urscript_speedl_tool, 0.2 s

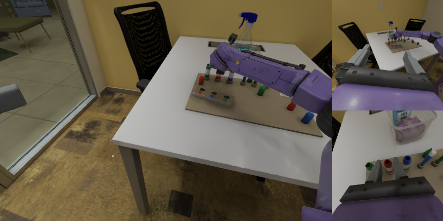R 251 316 687, 27 53 80, 95 0 -32, 34. L -227 102 188, 61 8 78, 76 20 -62, 94. Base. Camera 1126, 0 65 76, 100 0 0

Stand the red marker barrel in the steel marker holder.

speedl(in_tool([-0.013, 0.000, 0.027, 0.00, 0.00, 0.00]), a=5) # right
rq_move(163) # right
speedl(in_tool([0.000, 0.000, 0.000, 0.00, 0.00, 0.00]), a=5) # left
rq_move(0) # left
set_base([0.000, 0.000, 0.00])
